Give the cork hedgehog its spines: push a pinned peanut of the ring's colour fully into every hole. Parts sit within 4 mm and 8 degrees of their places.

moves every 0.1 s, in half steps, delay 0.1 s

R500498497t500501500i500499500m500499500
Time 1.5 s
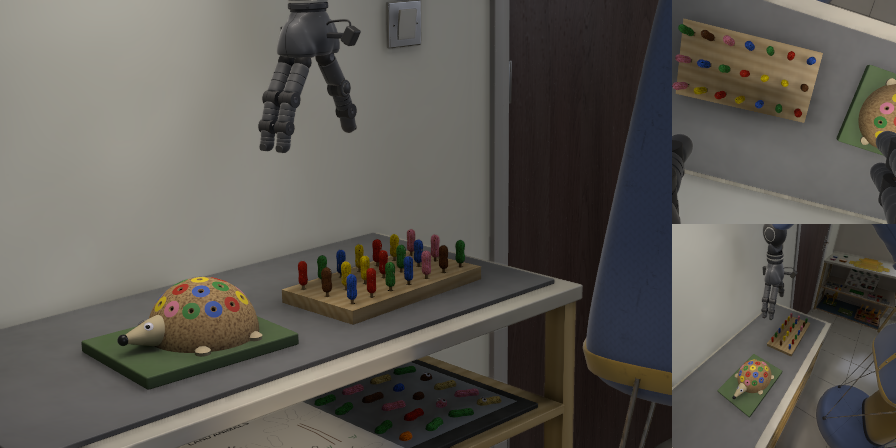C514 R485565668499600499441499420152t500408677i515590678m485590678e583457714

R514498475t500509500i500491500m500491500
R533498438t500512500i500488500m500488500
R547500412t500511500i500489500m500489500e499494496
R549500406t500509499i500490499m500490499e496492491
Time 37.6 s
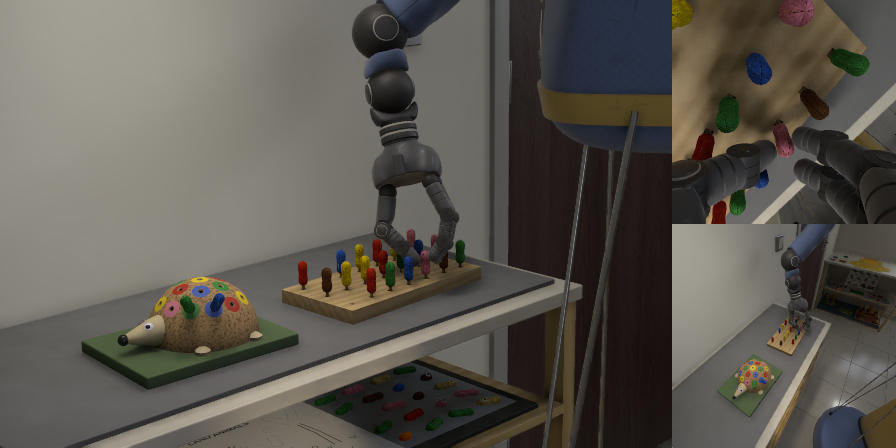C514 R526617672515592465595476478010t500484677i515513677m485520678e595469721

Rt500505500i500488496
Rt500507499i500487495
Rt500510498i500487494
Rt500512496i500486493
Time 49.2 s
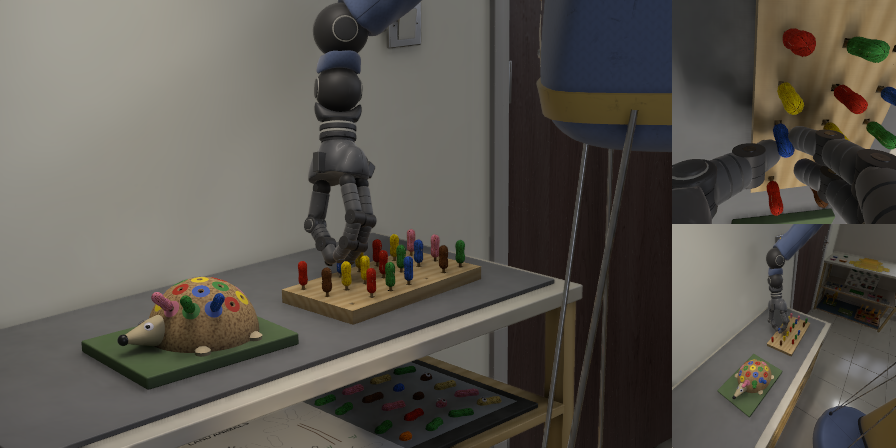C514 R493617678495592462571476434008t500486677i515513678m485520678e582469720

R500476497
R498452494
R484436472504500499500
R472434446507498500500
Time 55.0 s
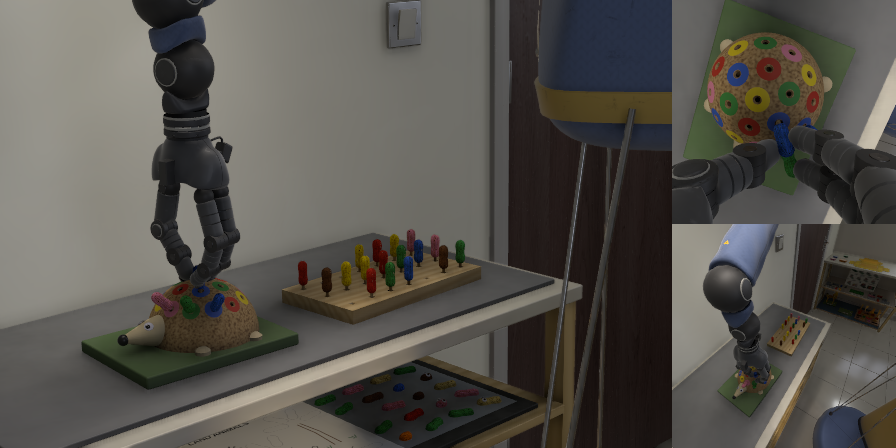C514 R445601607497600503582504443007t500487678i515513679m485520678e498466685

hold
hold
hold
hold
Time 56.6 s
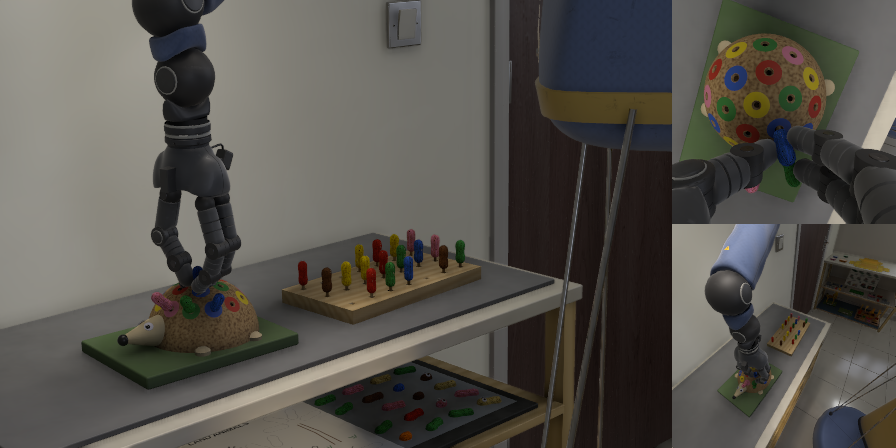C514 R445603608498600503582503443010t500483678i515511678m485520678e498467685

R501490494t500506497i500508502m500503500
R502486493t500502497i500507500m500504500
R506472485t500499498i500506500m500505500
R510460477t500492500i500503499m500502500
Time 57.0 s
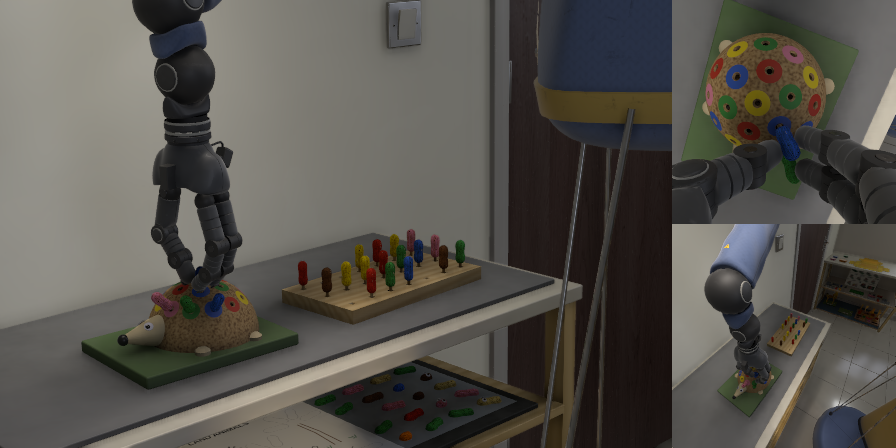C514 R445601607497600503582504443011t500487676i515520680m485522678e498466685

R508468481t500491501i500500499m500499500
Rt500493501m500496500
Rt500497501i500498499m500496500
Rm500497500
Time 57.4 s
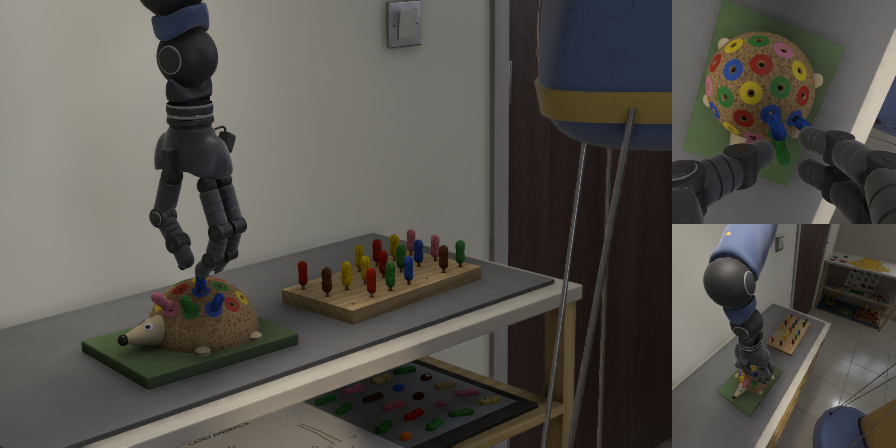C514 R447597604497600503582504443020t500479676i515521679m485522678e497464685

hold
hold
Rt500514497i500485494
hold
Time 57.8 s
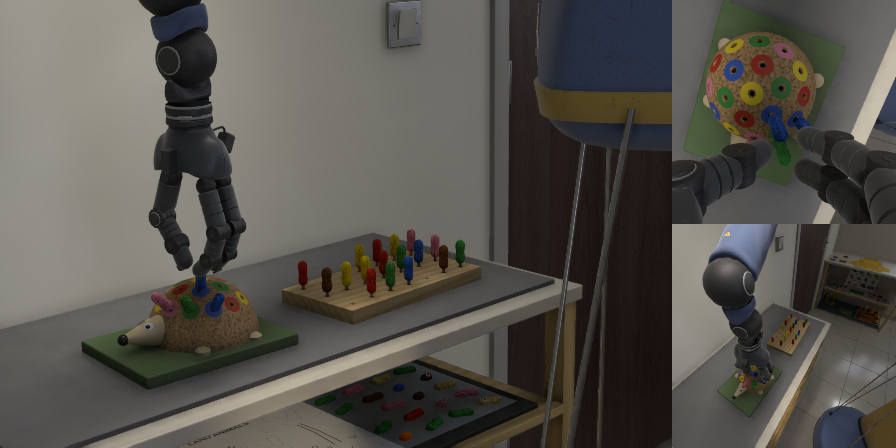C514 R446597604497600503582504443019t500479677i515520678m485520678e497464685

Rt500514497i500486494
Ri500489496
hold
Ri500494498
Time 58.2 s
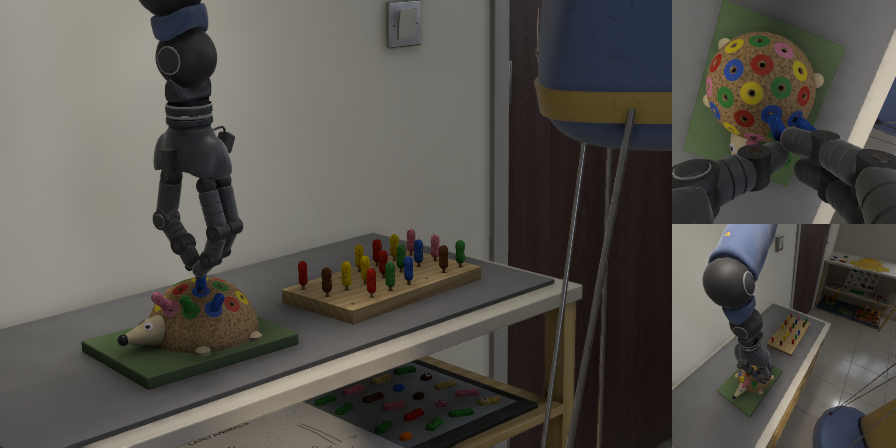C514 R446597604497600503582504443000t500493674i515505672m485520678e497464685

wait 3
R502500499
R500504500
R501506502
R501506502i500495498e502500503
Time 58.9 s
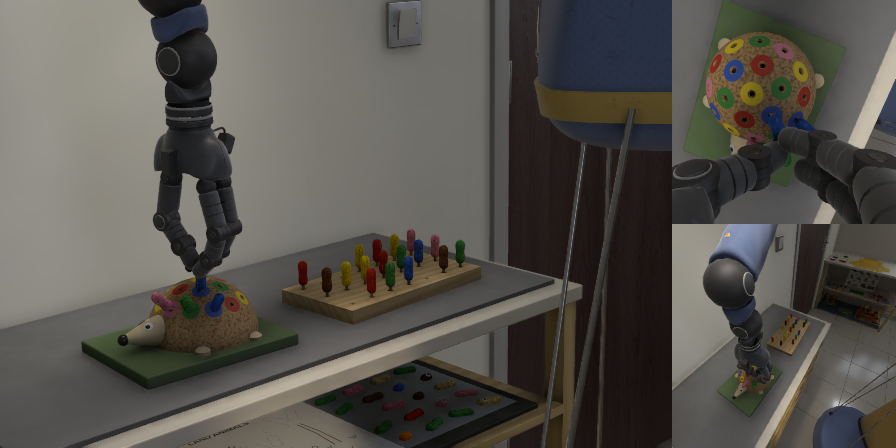C514 R446597605497600503582504443000t500492674i515504672m485520678e498464685

R501510502i500491496
R501512504i500489496
R501514504t500504498
R501516504t500507497
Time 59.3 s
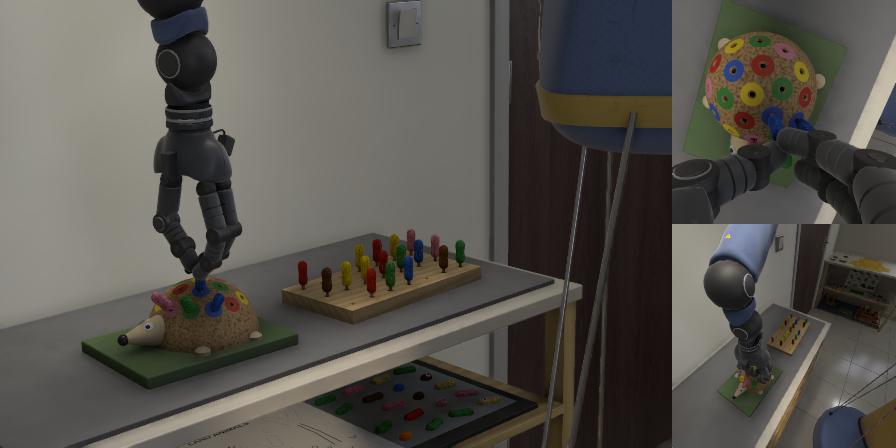C514 R446598605497600503582504443000t500491675i515503671m485520678e497464685

Rt500510496
Rt500512495
Rt500514494i500491498
Rt500515494i500492499
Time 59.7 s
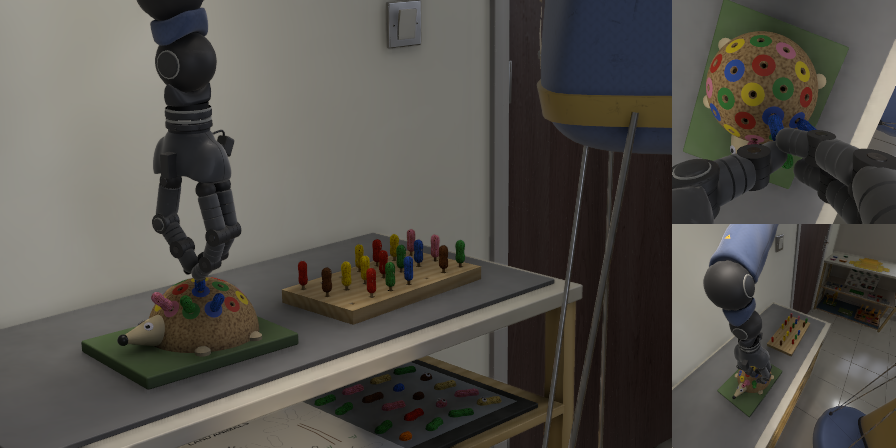C514 R446598605497600503582504443000t500492675i515503671m485520678e497464685

R504514505t500512495i500494499
R504512502t500503499i500497500
R504508502t500498500i500499500m500501500
R504506499t500496500i500501500m500503500
R505498496t500495500i500503500m500504500
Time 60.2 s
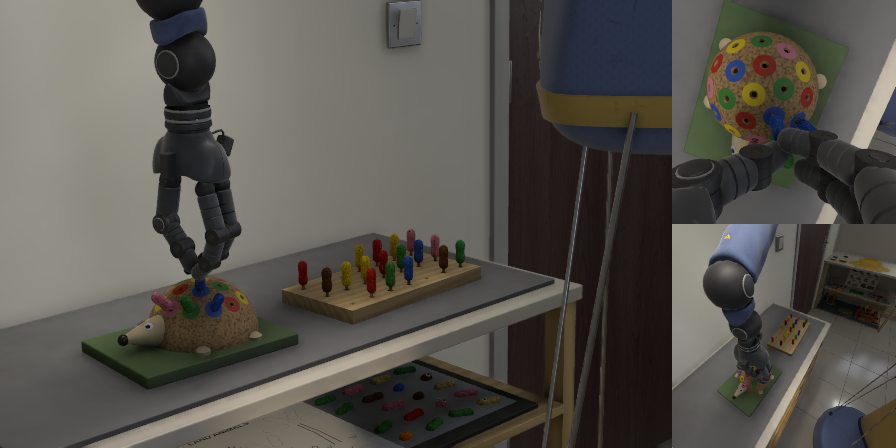C514 R446598605497600503582504443000t500492675i515504671m485520678e497464685

R504480489t500496500i500504501
R508462487t500495500i500505502m500499500
R524464515496498501500t500493501i500507504m500497500
R544482555490496497500t500493501i500509505m500496500e578492561
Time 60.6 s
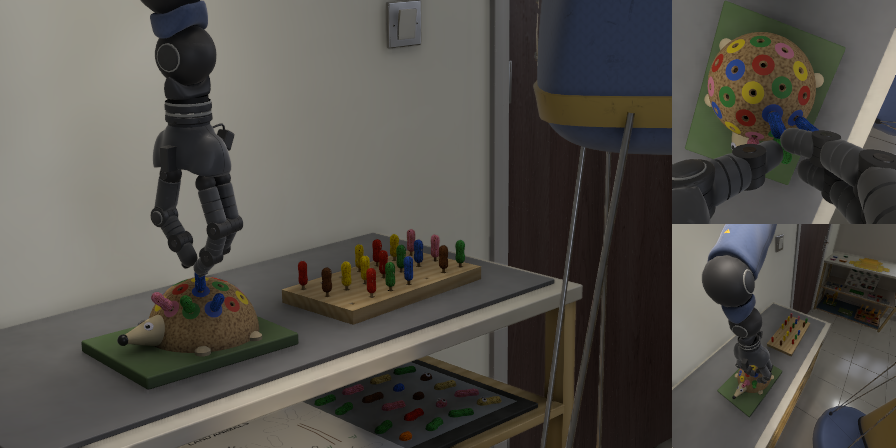C514 R447594604497600502582504443006t500486675i515508672m485523678e500461687

R553502585485494496500t500494501i500509505e610498580
R553512595482492496500i500507503
R552518596479492496500
R548518594478490494500i500503501
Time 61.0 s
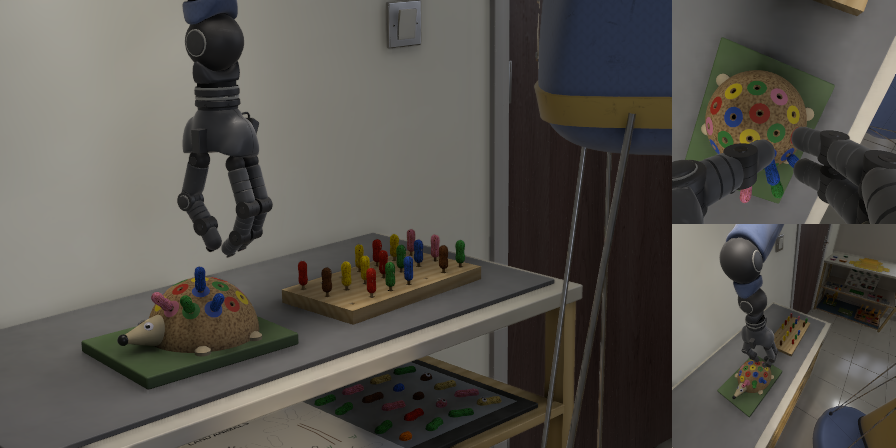C514 R457595622500600492585496447016t500480676i515517677m485519678e524462704

R548520594476490495500e621512555
R549522593476490495500e607508543
R551524594479492496500
R548526591480492497500
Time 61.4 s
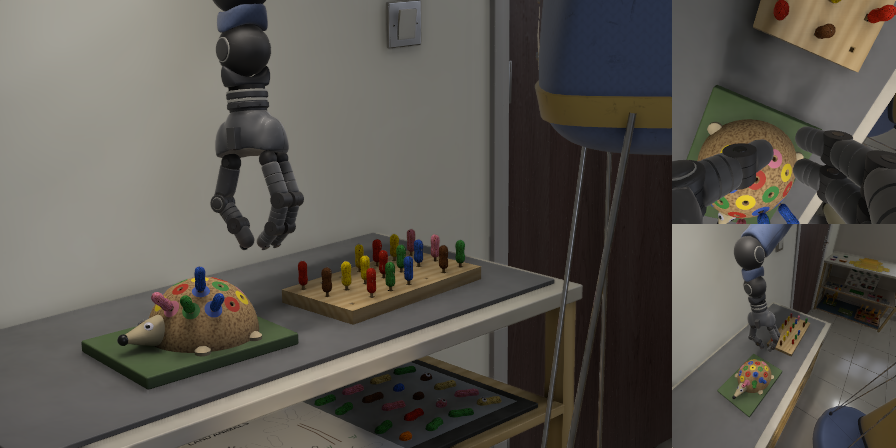C514 R467599642505597475588484455017t500479676i515519678m485519678e546464713

R543528585483492498500
R538528574488494497500
R528528554493496498500
R519524536496498498500e511508502
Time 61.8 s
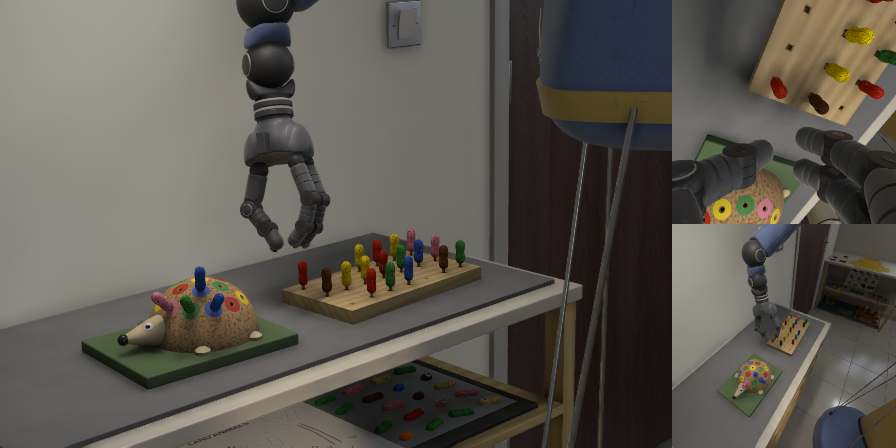C514 R476606660508593465590478462017t500479676i515519678m485519678e557467716

R512514516e500502500
hold
R500496497
hold
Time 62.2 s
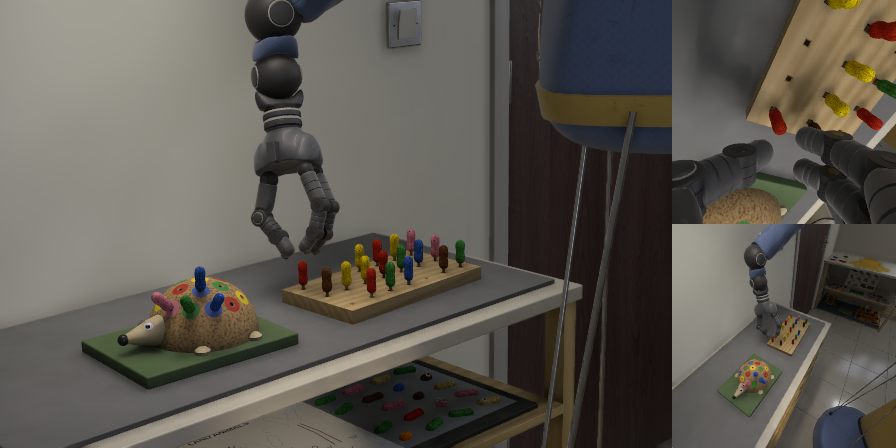C514 R478609663509593464590477462017t500479676i515519678m485519678e558467717

hold
hold
R502514496
R501530494
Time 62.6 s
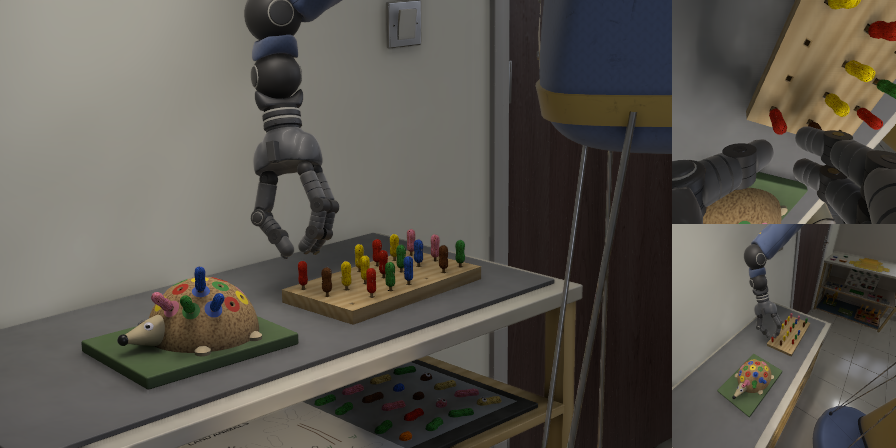C514 R478610663509593464590477462017t500479676i515519678m485519678e557467716

R501540494
R502536496498502501500
R503522498
hold
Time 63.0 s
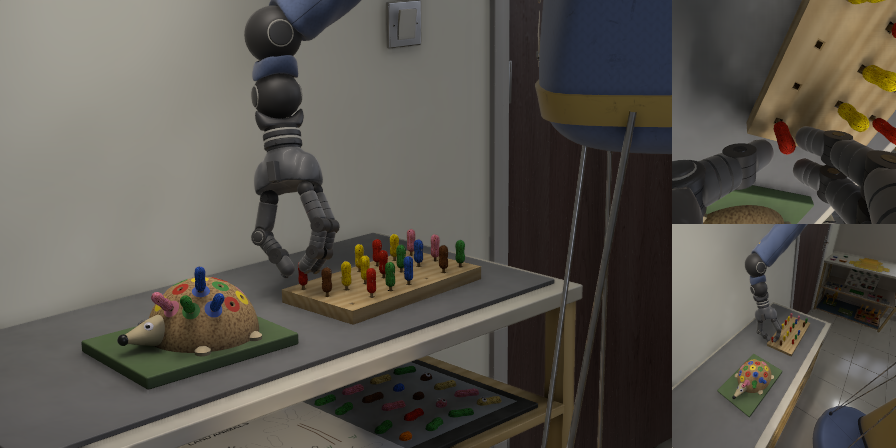C514 R478617663509592463589476462017t500479676i515519678m485519678e555471716

hold
hold
Rt500507500i500490498
hold
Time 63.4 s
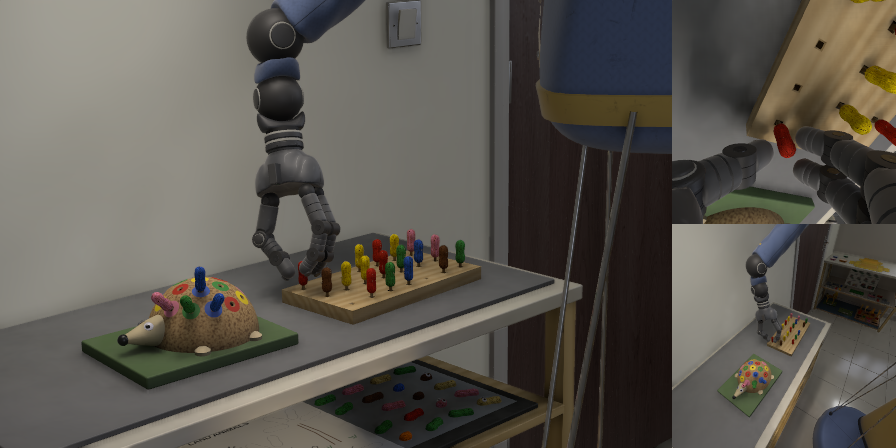C514 R478617663509593463589477462016t500480676i515518678m485519678e555471716

Ri500490498
Rt500504500i500490498
Rt500506499i500489497
Rt500508499i500489497
